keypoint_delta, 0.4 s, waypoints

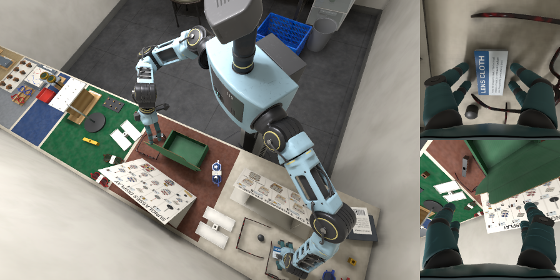R -353 747 344, -32 93 -20, 54 0 -84, 112, tips 19 -66 131, 19 66 131, -19 66 131, -19 -66 131. L 232 1095 -189, 0 100 0, -22 0 -98, 68, tips 19 41 131, 19 -43 131, -19 -43 131, -19 43 131. Base. Camera 1112, -10 93 35, 99 11 0

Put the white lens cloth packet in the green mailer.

R500500501501501500499499498t500500500i500500500m500500500r500500500 L500501500502499514497500485t500492500i500508500m500508500r500492500 B500500500
